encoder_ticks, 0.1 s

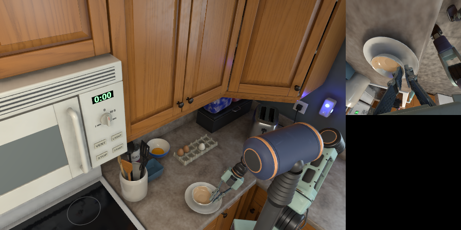R joints 45 51 73 140 -32 28 -105, 256 231 53, -24 49 -84, -46 -82 -34, 11. Torso joints 416. Camera -571 451 1171, 81 2 -59, 7 -100 6
2557,2628,2875,3636,1679,2372,856,11,416

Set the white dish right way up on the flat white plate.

2558,2628,2875,3637,1678,2371,855,26,416
